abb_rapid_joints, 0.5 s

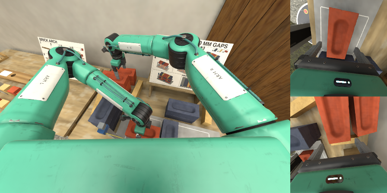R joints 93 -13 -106 49 -76 79 -15, 661 163 261, 0 1 -100, 96 -27 0, 105. L joints 87 12 -116 132 69 -73 17, 289 11 163, 0 0 -100, 96 -28 0, 110. Torso joints 660. Base. Head -1 56. Camera 127 0 738, 56 -1 -83, -1 -100 0
T_ROB_R: MoveAbsJ [93.1,-12.5,-106.2,48.9,-76.3,78.9,-14.5], vmax, fine, tool0;
T_ROB_R: g_MoveTo 105.4;
T_ROB_L: MoveAbsJ [86.6,11.9,-115.5,131.6,69.2,-72.9,17.2], vmax, fine, tool0;
T_ROB_L: g_MoveTo 110.0;
Set_torso [659.6];
Set_base [0.0,0.0,0.0];
Set_head [-0.8,55.9];

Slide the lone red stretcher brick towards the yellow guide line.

T_ROB_R: MoveAbsJ [93.2,-12.4,-106.2,49.1,-76.3,78.9,-14.4], vmax, fine, tool0;
T_ROB_L: MoveAbsJ [84.9,11.8,-117.1,130.2,67.1,-72.3,17.0], vmax, fine, tool0;
Set_base [-0.1,-0.1,0.0];
